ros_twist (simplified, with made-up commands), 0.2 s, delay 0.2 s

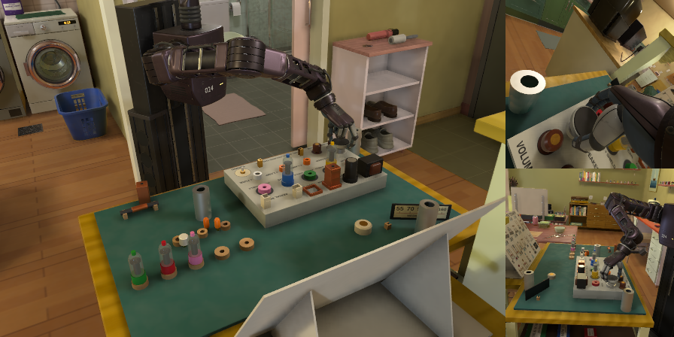R 533 66 96, 0 0 -100, 100 -7 0, 50, tips 13 7 104, 20 69 105, 5 69 105, -9 36 47, -19 35 43. Base. Camera 966 -993 640, -51 71 -49, 83 56 -4

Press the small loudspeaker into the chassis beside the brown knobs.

twist: {linear: {x: -0.002, y: -0.004, z: 0.024}, angular: {x: 0.00, y: 0.00, z: 0.00}}
gripper: {position: 0.058}
thumb: {thumb_x: 0.001, thumb_y: -0.019, thumb_z: 0.000}
index: {index_x: 0.001, index_y: 0.020, index_z: 0.000}
middle: {middle_x: 0.000, middle_y: 0.021, middle_z: 0.001}
ring: {ring_x: 0.000, ring_y: 0.000, ring_z: 0.000}
little: {little_x: 0.000, little_y: 0.000, little_z: 0.000}
cmd_vel: {linear: {x: 0.000, y: 0.000}, angular: {z: 0.00}}
